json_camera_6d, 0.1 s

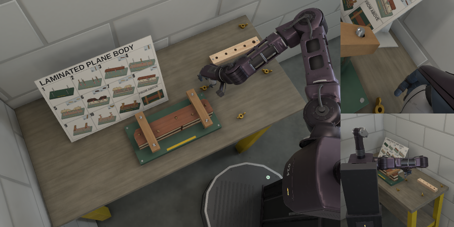R 141 -123 1244, -1 35 94, -78 -59 21, 19, tips 12 17 104, 12 61 105, 5 37 62, -9 34 56, -17 33 50. Base. Camera 1177, 1 -35 -94
{"arm": {"position": [0.141, -0.123, 1.244], "rotation": [-0.627, 0.726, -0.283, -0.779, -0.590, 0.211], "gripper": 0.019, "thumb": [0.012, 0.017, 0.104], "index": [0.012, 0.061, 0.105], "middle": [0.005, 0.037, 0.062], "ring": [-0.009, 0.034, 0.056], "little": [-0.017, 0.033, 0.050]}, "base": [0.000, 0.000, 0.000]}

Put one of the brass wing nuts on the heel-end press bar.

{"arm": {"position": [0.141, -0.121, 1.249], "rotation": [-0.626, 0.726, -0.283, -0.779, -0.590, 0.211], "gripper": 0.019, "thumb": [0.012, 0.017, 0.104], "index": [0.012, 0.061, 0.105], "middle": [0.005, 0.037, 0.062], "ring": [-0.009, 0.034, 0.055], "little": [-0.018, 0.033, 0.050]}, "base": [0.000, 0.000, 0.000]}
